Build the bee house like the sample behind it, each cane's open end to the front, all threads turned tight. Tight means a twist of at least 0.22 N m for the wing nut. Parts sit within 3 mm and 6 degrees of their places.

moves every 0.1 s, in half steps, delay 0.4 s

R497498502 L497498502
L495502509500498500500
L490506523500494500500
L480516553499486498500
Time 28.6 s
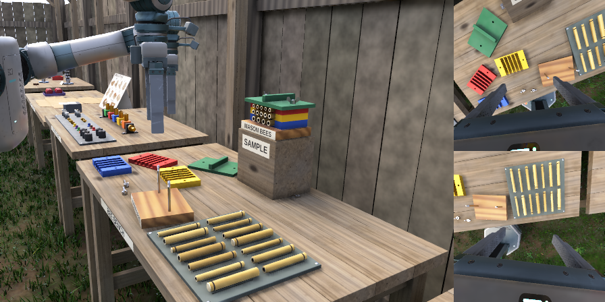C517 R459546461500600500526500403128e403456400 L451556565500600500526500403128e408502638

L470528586499476498500
L459540617499468498500
L452548638500464500500
L448552649500460500500e402536606
R497498500 L447554651501460502500
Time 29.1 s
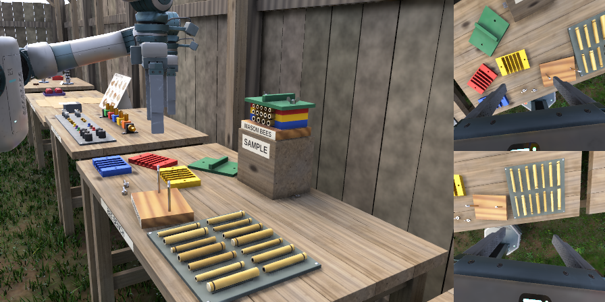C517 R459546461500600500526500403128e403456400 L449557570500600500530500405128e404504644

L447554651501458502500
L447554651500458500500
L447554651500458500500
L446554653500458500500e380536570
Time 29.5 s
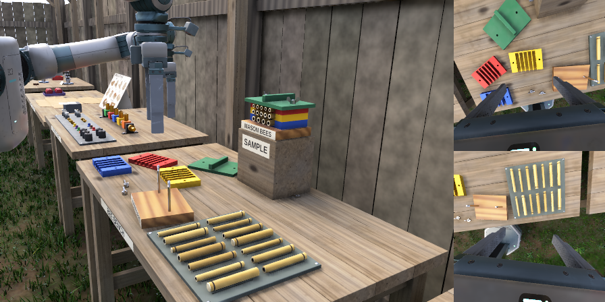C517 R458546461500600500526500403128e403456399 L442565591501600500548499413128e389509661

L446554653501458502500e376528562
L446554653501458502500
L447554651501458502500
L447554651500458500500
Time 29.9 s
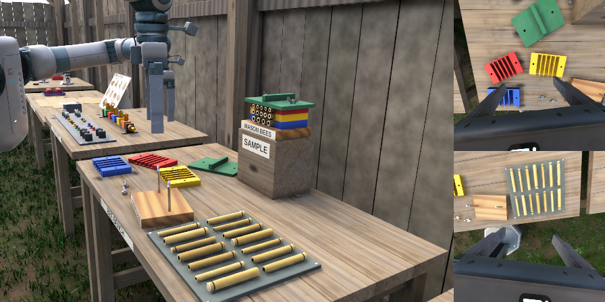C517 R458546461500600500526500403128e404456399 L435574615501600499567499426128e370516675

L447554651502458499500
L447554651502460499500
L447552651503460500500
L447552651503458500500
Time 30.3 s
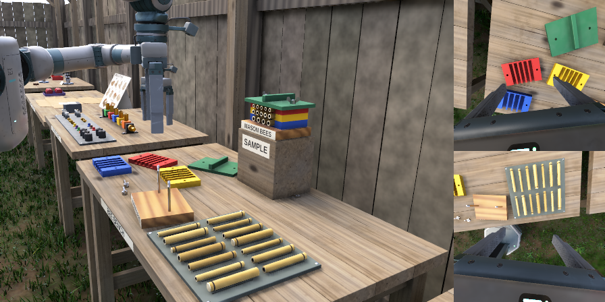C517 R458546461500600500526500403128e403456399 L426583640500600499583500444128e350521683

L447554651503458500500e429510509
L447554651502458499500
L447554651502458499500
L447554651502458499500
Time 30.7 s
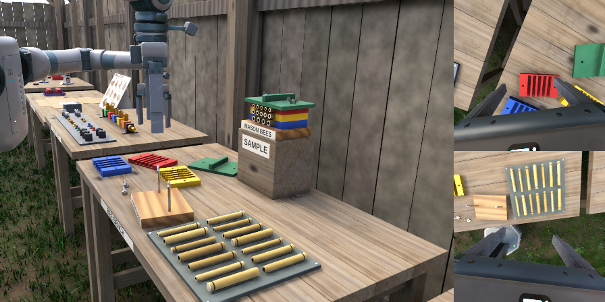C517 R458546461500600500526500403128e404456400 L419592665500600499593500464128e334525686

L449552650501458502500
L447552651501458502500
L450550645503460500500
L452548638503462500500
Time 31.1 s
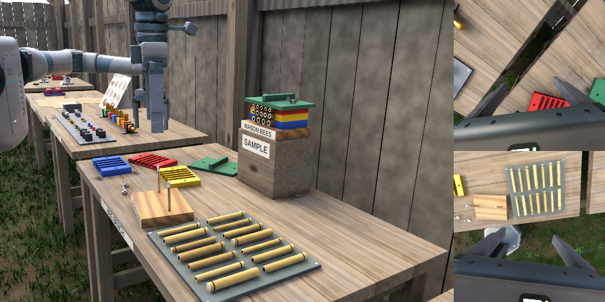C517 R458546461500600500526500403128e404456400 L410601689500600499599500487128e325526687

L459540614502468499500
L470530589502476499500
L481518555502484499500
L491508527
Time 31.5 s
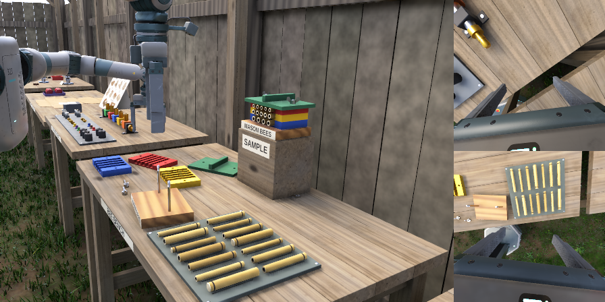C517 R458546461500600500526500403128e404456400 L402610713500600499599500510128e323529687

hold
hold
hold
hold
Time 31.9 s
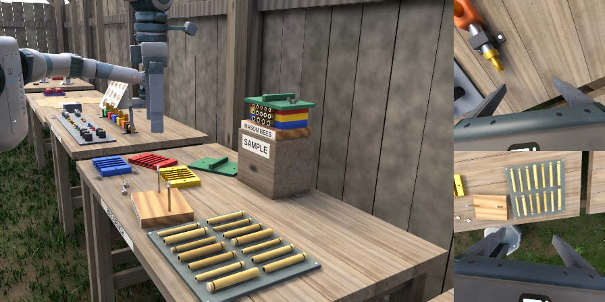C517 R458546462500600500526500403128e404456400 L398615728500600499597500523128e325531687

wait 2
L499494496
hold
L499494496
hold
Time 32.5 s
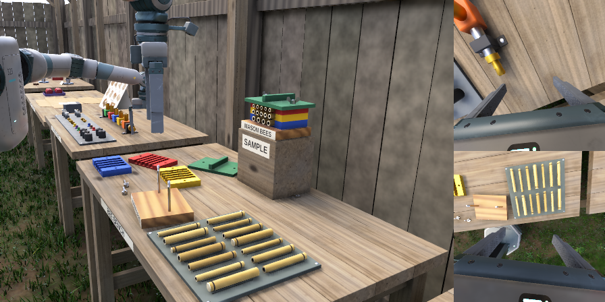C517 R458546462500600500526500403128e404456400 L397616729500600499597500524128e325531687

hold
B500498501
B500493502
B500485504
B499476507
B499467510
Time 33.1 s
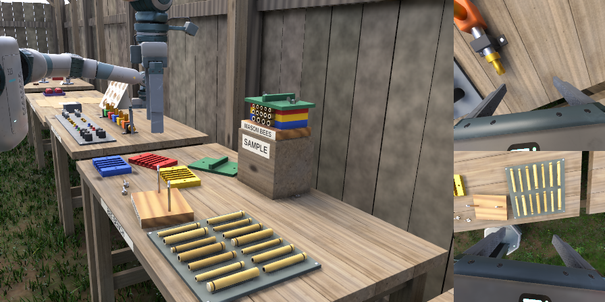C517 R458546461500600500526500403128e404456399 L397615728500600499597500524128e325530687

B499460512
B499453514
B499447516
B500442517
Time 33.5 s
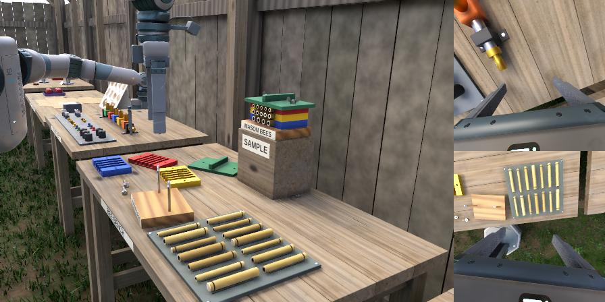C517 R461546457500600500527500404128e408457392 L396616723500600499597500526128e323530678

B500438518
B499433520
B499430521
B499428521
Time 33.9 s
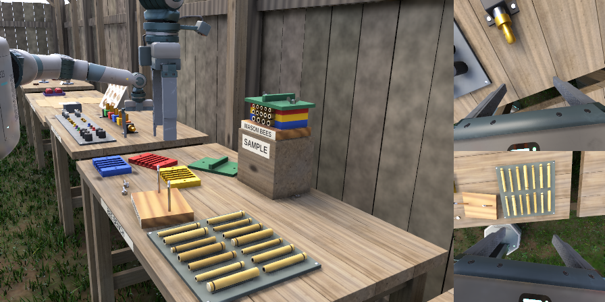C517 R468546443500600500531500405128e419456375 L392615706500600499595500530128e322530657

B499427522
B499426522
B500427522
B500430521
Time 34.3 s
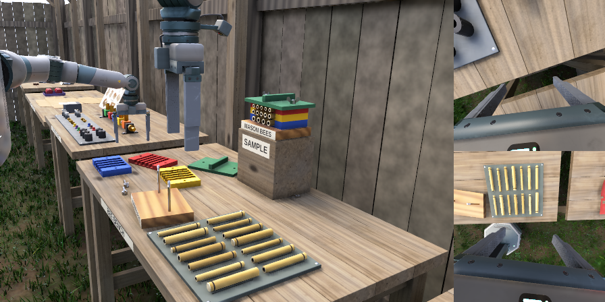C517 R480546424500600500537500407128e435456353 L388615682500600499593500535128e321530629

B499433520
B499436519
B499440518
B499446516
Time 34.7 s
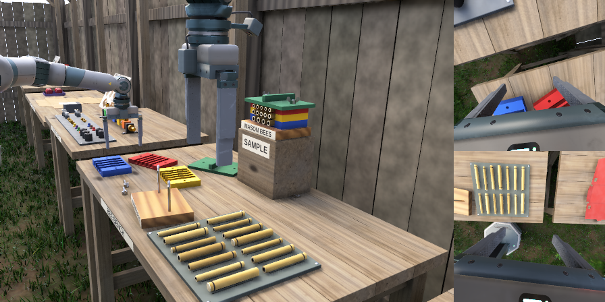C517 R494546405500600500543500410128e454456332 L386615656500600499591500541128e322531599

B499452514
B499459512
B500466511
B500474508
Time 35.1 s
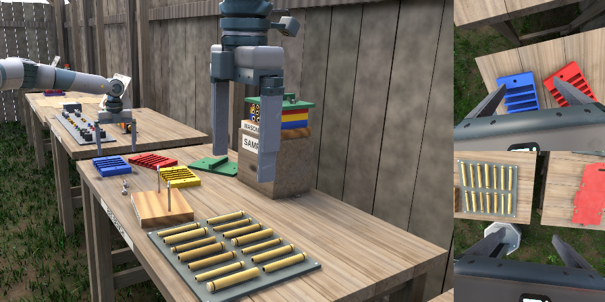C517 R507546389500600500548500412128e470456314 L385615634500600500589500546128e324530574

B500482505
L498500501500500500500 B499490503
hold
hold
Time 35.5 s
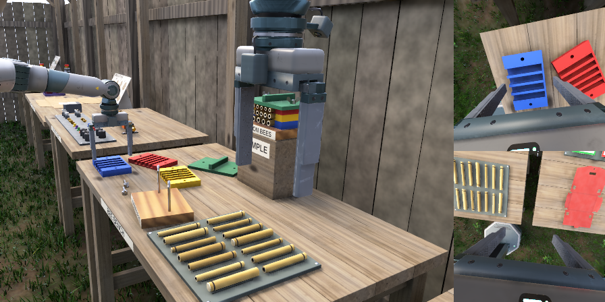C517 R515546379500600500551500414128e480456305 L385615620500600500587500549128e326530560

hold
L499498498
hold
hold
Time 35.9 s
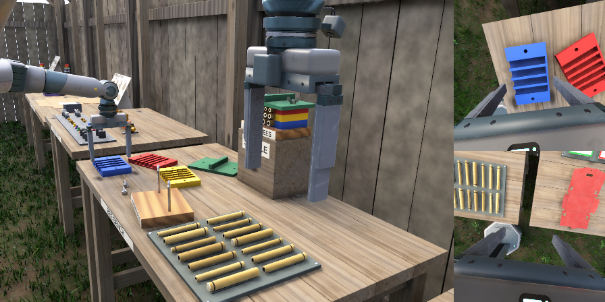C517 R517546377500600500551500414128e481456303 L385615617500600500587500550128e326530557

hold
hold
hold
L495502509
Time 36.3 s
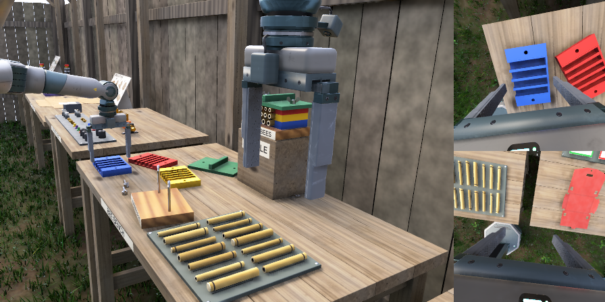C517 R517546378500600500551500414128e481456303 L385615617500600500587500550128e326530558

L493508518
L493524518
L496542511
L498550504
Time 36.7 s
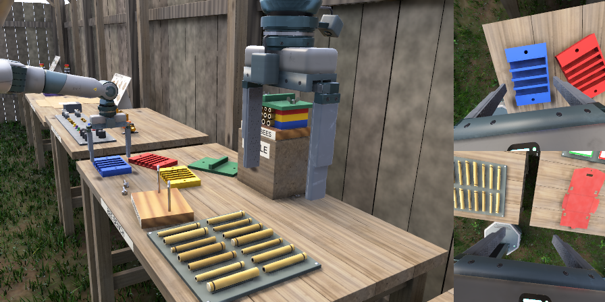C517 R517546378500600500551500414128e481456303 L384615618500600500587500550128e326531558

L499548498
L499530498
hold
L500502497
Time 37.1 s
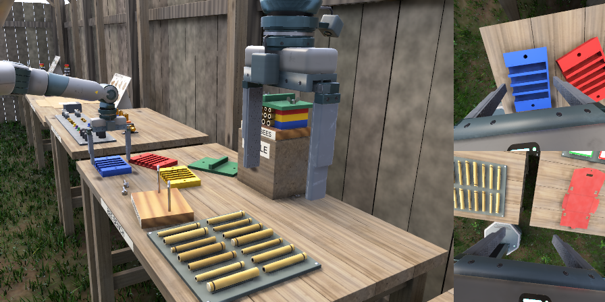C517 R517546378500600500551500414128e481456303 L384621620500600499587500550128e329533558

hold
L500498497500500500470
hold
hold
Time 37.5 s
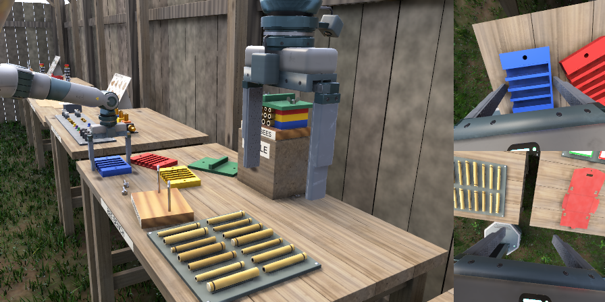C517 R517546378500600500551500414128e481456303 L384625620500600500586500550128e330534558

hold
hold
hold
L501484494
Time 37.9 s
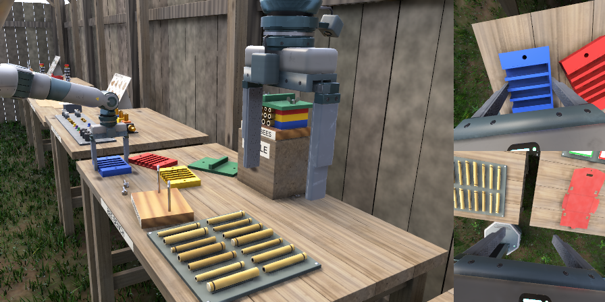C517 R517546378500600500551500414128e481456303 L384625620500600500587500550110e330534558

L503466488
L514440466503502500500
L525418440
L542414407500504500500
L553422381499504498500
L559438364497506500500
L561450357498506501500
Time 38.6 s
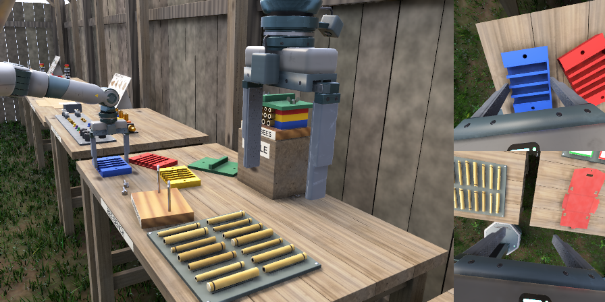C517 R517546378500600500551500414128e481456303 L386618616500600500587500550110e326531557

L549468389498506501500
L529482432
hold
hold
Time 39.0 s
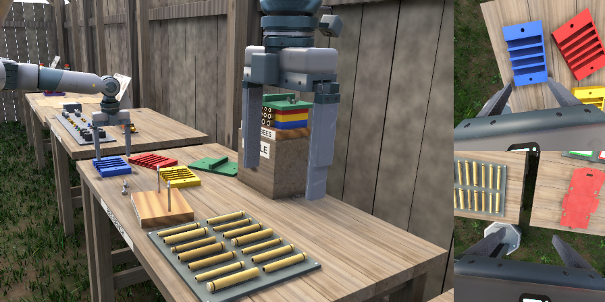C517 R517546377500600500551500414128e481456303 L394608597500600501588500547098e320528556

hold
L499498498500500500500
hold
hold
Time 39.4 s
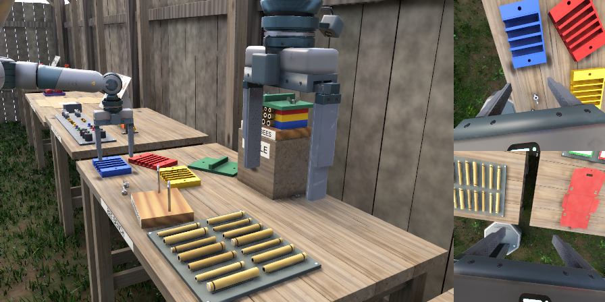C517 R517546378500600500551500414128e481456303 L398606589500600501589500546098e320528556

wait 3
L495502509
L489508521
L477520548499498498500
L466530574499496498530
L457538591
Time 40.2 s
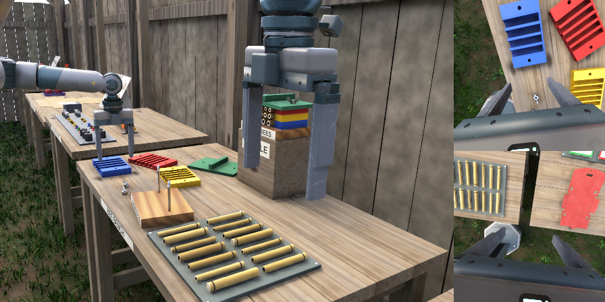C517 R517546378500600500551500414128e481456303 L398606589500600500589500546098e320528556

L455540595500496500500
L464532581503496500500
L471524560503496500500
L484512535
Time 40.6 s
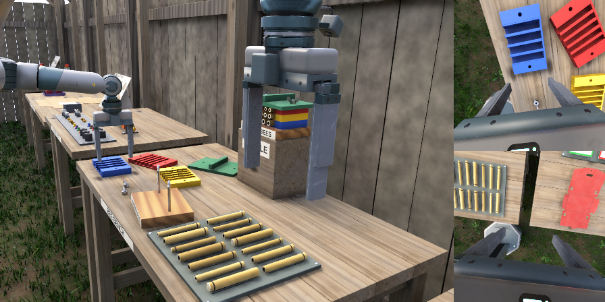C517 R517546377500600500551500414128e481456303 L394609597500600499588500547127e321529556

hold
hold
hold
hold
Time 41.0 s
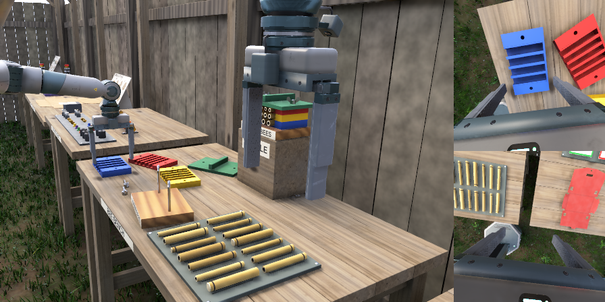C517 R517546378500600500551500414128e481456303 L389615610500600499587500549128e324531557

L491498512
L484500525
L476502538
L473504541
L479502531500498500500
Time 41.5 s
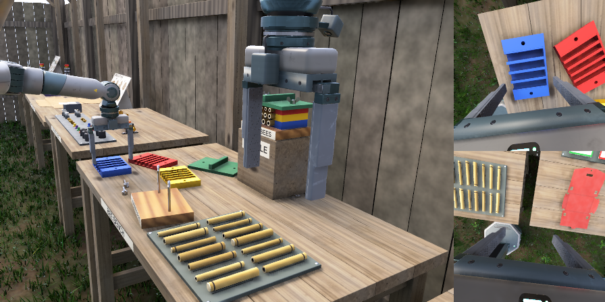C517 R517546378500600500551500414128e481456303 L388615611500600500587500549128e325531557

L486502518
L494518505
L499536498
L500548497
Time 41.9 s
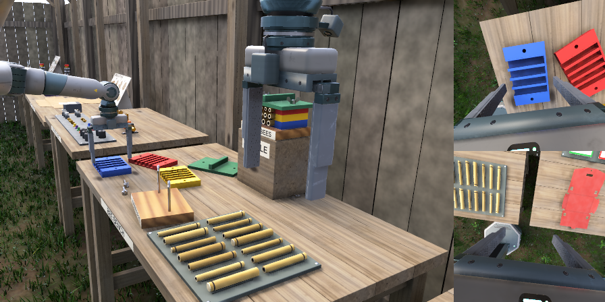C517 R517546378500600500551500414128e481456303 L385616617500600500587500549128e327532557

L500546497
L499532498
hold
hold
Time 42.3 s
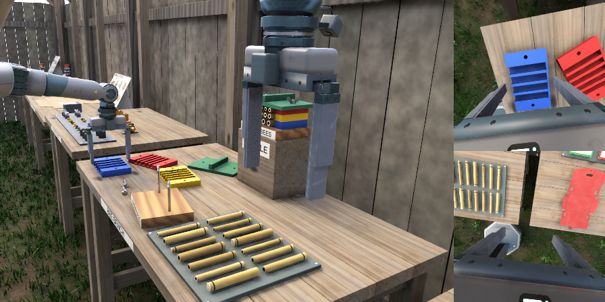C517 R517546378500600500551500414128e481456303 L384620619500600500587500550128e328534558

hold
L500496497500500500470
hold
hold
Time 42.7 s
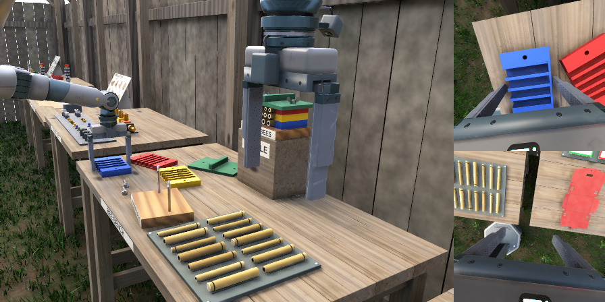C517 R517546378500600500551500414128e481456303 L384625619500600500587500550128e329535558

hold
hold
hold
L499482496
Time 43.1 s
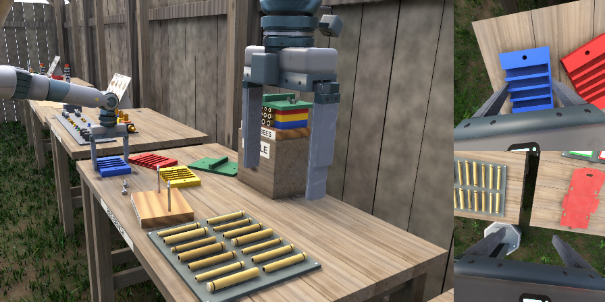C517 R517546378500600500551500414128e481456303 L384625619500600500587500550109e329535558

L503464490
L516434472503502500500
L528410448
L548398418500504500500
L561400395500504500500e478468497
L571412380499506498500e489474499
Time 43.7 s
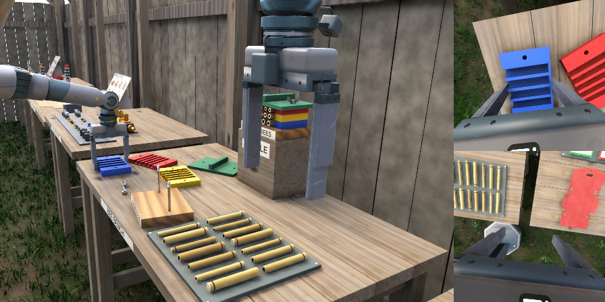C517 R517546378500600500551500414128e481456303 L384623619500600500587500550110e327534558

L576426369498506501500e501478502
L578436362497506500500
L577442357497506500500
L576448353497506500500
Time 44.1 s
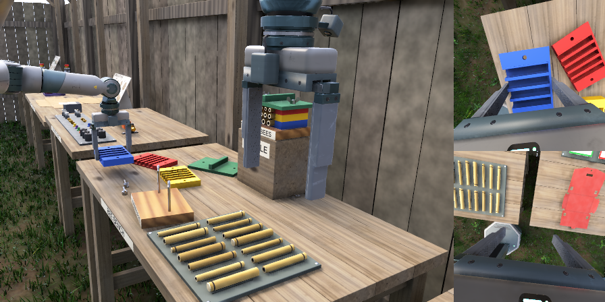C517 R517546377500600500551500414128e481456303 L392608606500600501588500548110e322529557

L574454350497508500500
L569462346498508501500
L566470343498508501500
L561480340
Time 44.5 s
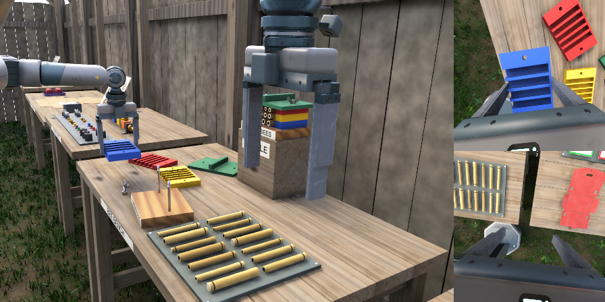C517 R517546378500600500551500414128e481456303 L404598585500600501589499545110e324527557

L557486338499506498500e573498512
L553494336497506500500e580498512
L551496337497508500500
L551498343497508500500
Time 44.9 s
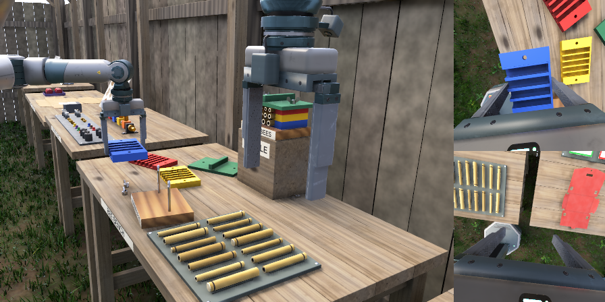C517 R517546378500600500551500414128e481456303 L415592561500600501591500542110e332527559

L549498357
L539498384
L530498414497504500500
L517498449
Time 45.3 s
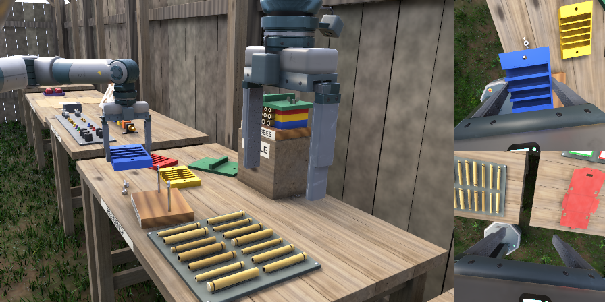C517 R517546377500600500551500414128e481456303 L424591536500600501592500539110e345527560

hold
L501498492
hold
hold
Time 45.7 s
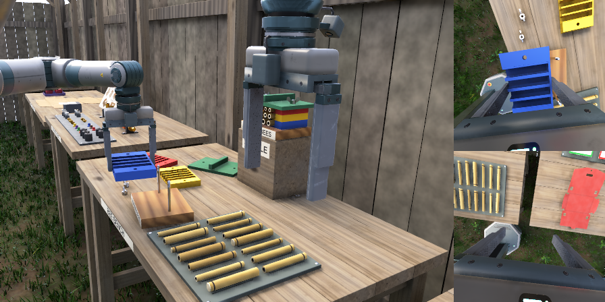C517 R517546377500600500551500414128e481456303 L430591518500600501593500536110e358528560

hold
hold
hold
L497498500
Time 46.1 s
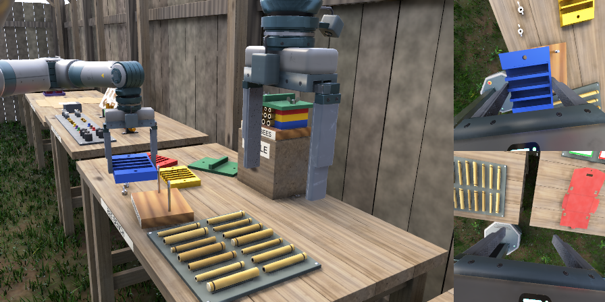C517 R517546377500600500551500414128e481456303 L431591516500600500593500536110e359528560

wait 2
L508500504
L522500509
L545500519e538494496
L565498526502498499500
L580498532
L586498533
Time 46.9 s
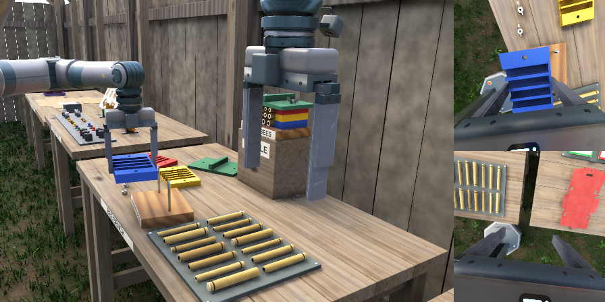C517 R517546377500600500551500414128e481456303 L432592517500600500593500536110e360528560

L573500530
L555498523
L533498513
L515498506
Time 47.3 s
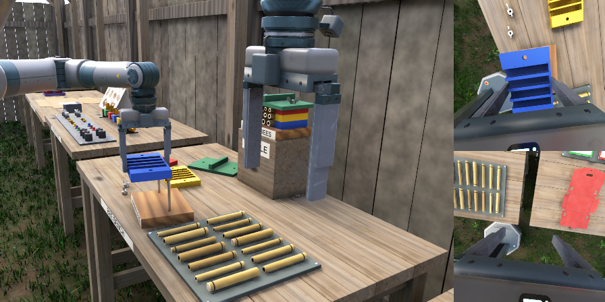C517 R517546377500600500551500414128e481456303 L444592521500600500593500536110e368528559

L504510502
L500522500
L497530500
L497530500
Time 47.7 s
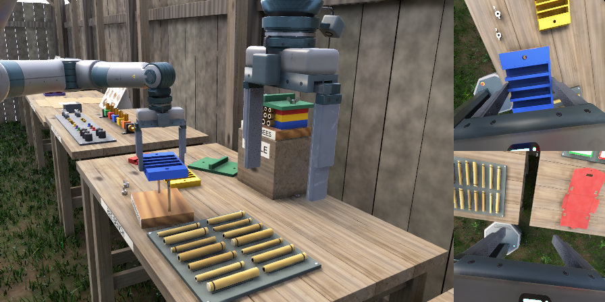C517 R517546377500600500551500414128e481456303 L451592524500600500593500536110e373528558

L497522500
hold
hold
hold
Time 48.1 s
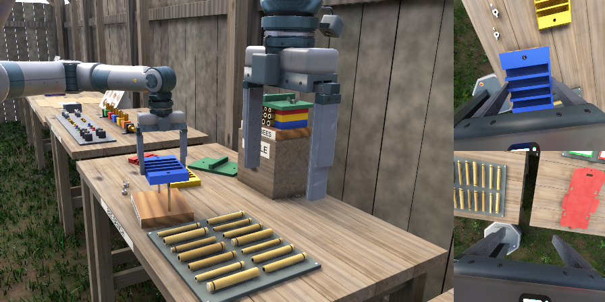C517 R517546377500600500551500414128e481456303 L451596524500600500593500536110e373530558

hold
L499498498
L499502498
L499510498
L499516498
L500514500
hold
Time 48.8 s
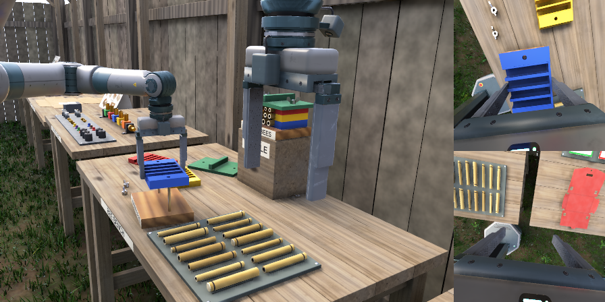C517 R517546377500600500551500414128e481456303 L451598524500600500593500536110e373531558

hold
hold
hold
L496510498
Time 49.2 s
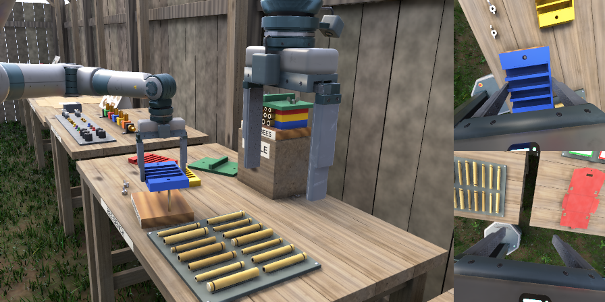C517 R517546377500600500551500414128e481456303 L452601524500600500593500536110e373532558

L496526498
L497548500
L499564498
L500568500500500500500
L499564498
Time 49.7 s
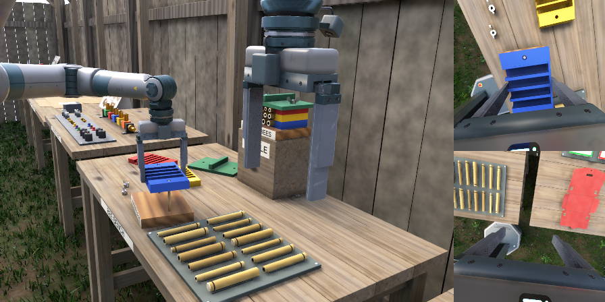C517 R517546377500600500551500414128e481456303 L452602524500600500593500536110e373533558

L500550500
L499538498
L497522500
hold
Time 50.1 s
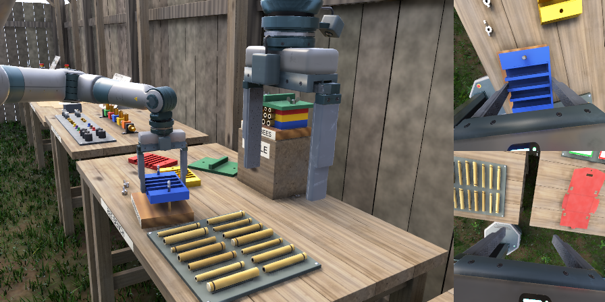C517 R517546377500600500551500414128e481456303 L452612524500600500593500536110e373539557

hold
hold
L499500498500500500516
Le507492500
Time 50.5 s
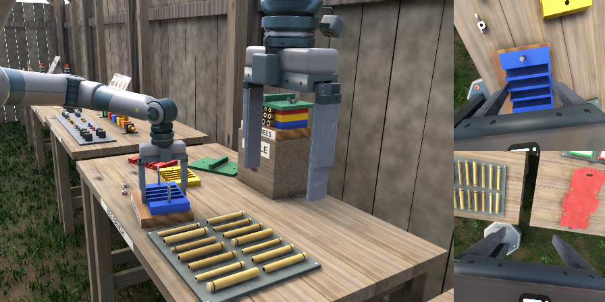C517 R517546377500600500551500414128e481456303 L452618524500600500593500536110e373541557

hold
hold
hold
hold
